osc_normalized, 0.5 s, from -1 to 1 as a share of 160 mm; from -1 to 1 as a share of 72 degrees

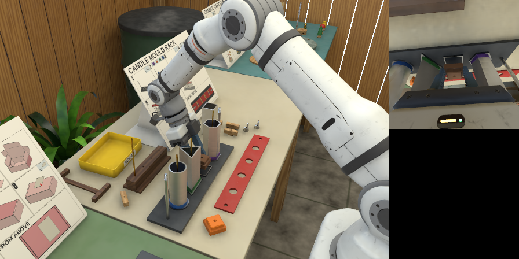R 548 -191 58, -47 -5 -88, 10 -99 0, 43. Base. Camera 150 509 686, 42 -72 -55, -86 -51 1

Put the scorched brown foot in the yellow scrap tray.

[0.527, 0.090, 0.112, 0.020, -0.031, 0.113, 0.40, 0.000, 0.000, 0.000]
